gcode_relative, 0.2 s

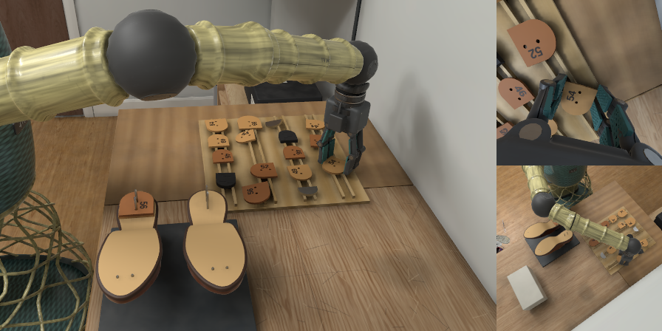R 893 31 35, -1 0 -100, 80 -60 0, 53. Base. Camera 694 -889 655, -1 82 -58, 100 3 3

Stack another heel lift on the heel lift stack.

G91 G1 X0.0 Y0.0 Z0.0 A0.0 B0.0 C0.0 S43.0
